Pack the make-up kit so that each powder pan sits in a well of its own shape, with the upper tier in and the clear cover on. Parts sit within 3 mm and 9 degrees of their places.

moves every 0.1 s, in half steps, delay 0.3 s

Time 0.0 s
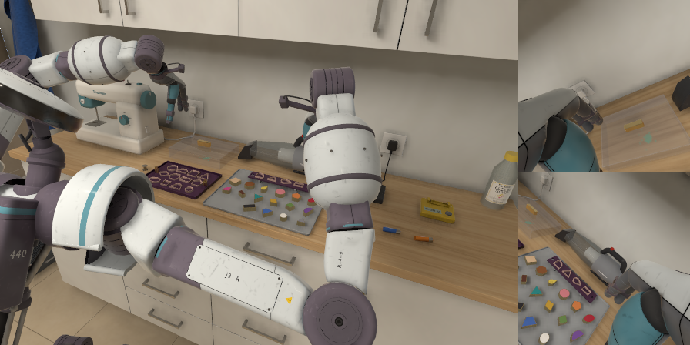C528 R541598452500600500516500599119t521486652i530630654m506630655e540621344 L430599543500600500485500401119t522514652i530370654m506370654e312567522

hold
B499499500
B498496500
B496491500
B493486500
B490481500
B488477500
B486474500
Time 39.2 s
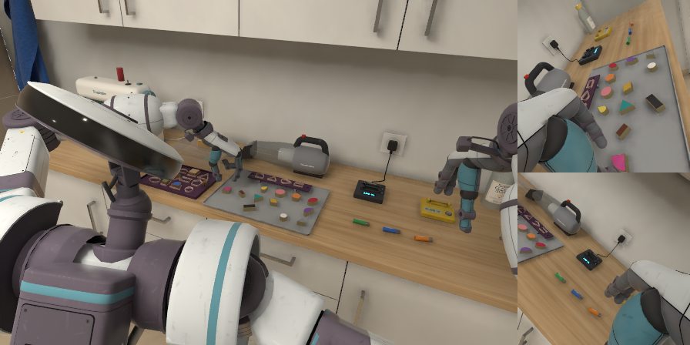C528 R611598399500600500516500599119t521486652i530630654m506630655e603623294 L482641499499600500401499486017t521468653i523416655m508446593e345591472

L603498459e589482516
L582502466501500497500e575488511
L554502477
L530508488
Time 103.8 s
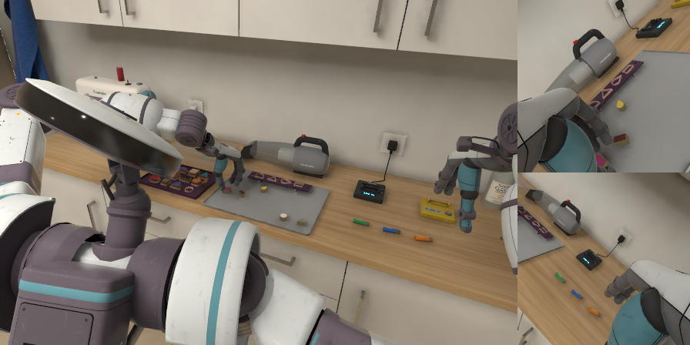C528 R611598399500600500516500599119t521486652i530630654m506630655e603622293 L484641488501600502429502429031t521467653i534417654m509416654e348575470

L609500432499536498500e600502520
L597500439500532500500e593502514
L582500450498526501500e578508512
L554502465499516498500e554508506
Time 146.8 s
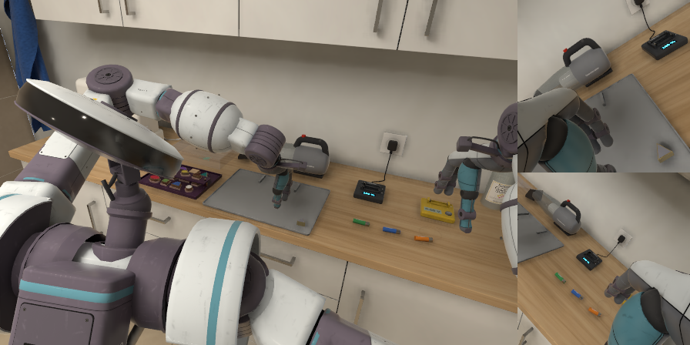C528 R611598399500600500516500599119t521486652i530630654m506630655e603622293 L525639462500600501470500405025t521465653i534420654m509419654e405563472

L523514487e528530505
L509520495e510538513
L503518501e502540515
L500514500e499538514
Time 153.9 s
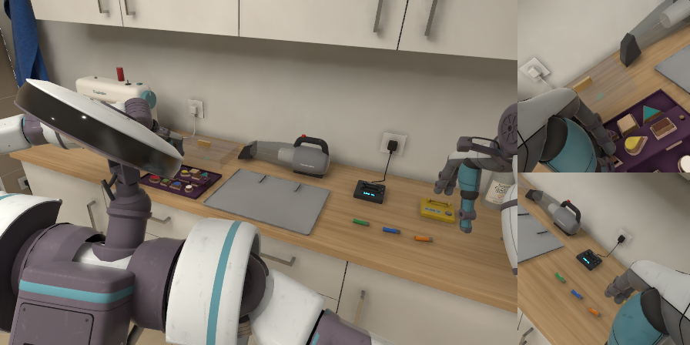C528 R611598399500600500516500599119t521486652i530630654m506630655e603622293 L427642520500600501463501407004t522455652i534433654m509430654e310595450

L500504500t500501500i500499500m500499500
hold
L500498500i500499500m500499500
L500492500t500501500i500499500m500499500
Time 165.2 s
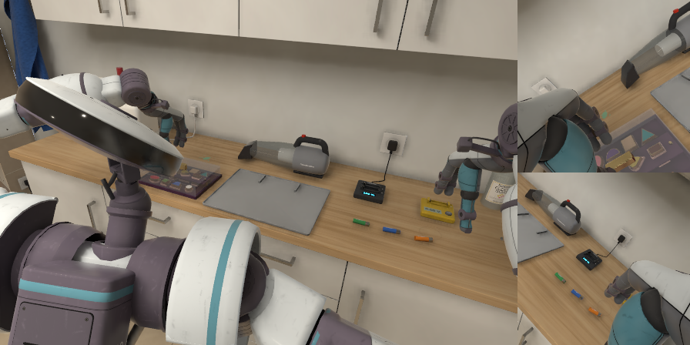C528 R611598399500600500516500599119t521486652i530630654m506630655e602622293 L431616511502600501461501408037t521471653i533413655m509413655e313586451

L483494436
L490502462497500502500
L494502481e495492491
hold
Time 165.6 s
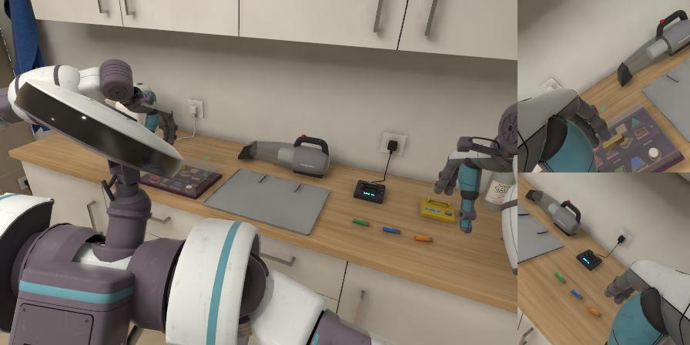C528 R611598399500600500516500599119t521486652i530630654m506630655e603622293 L426609494501600501461502408048t521476653i533408655m509408654e306582443

hold
hold
hold
hold
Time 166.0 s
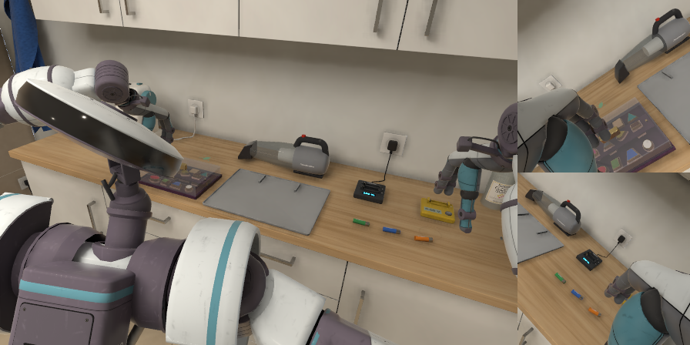C528 R611598399500600500516500599119t521486652i530630654m506630655e603622293 L425609490500600500461500408048t521476653i533408655m509408654e304581441

hold
hold
hold
hold
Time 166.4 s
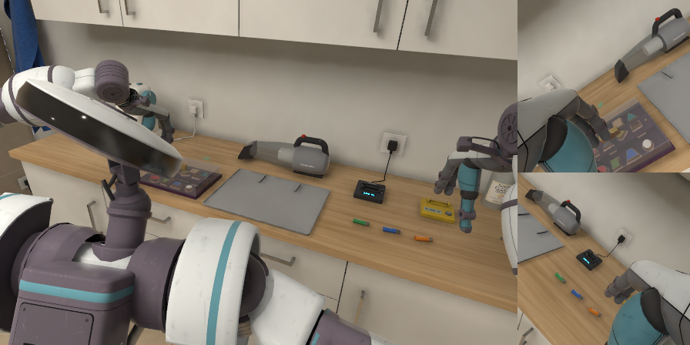C528 R611598399500600500516500599119t521486652i530630654m506630655e602622293 L425609490500600500461500408048t521476653i533408655m509408654e304581441

hold
hold
hold
hold
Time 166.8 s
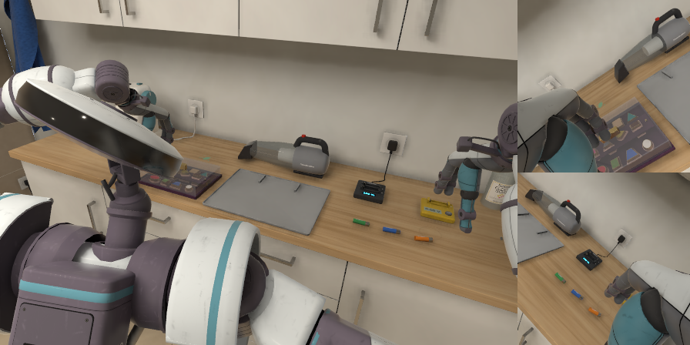C528 R611598399500600500516500599119t521486652i530630654m506630655e602622293 L425609490500600500461500408048t521476653i533408655m509408654e304581441

done
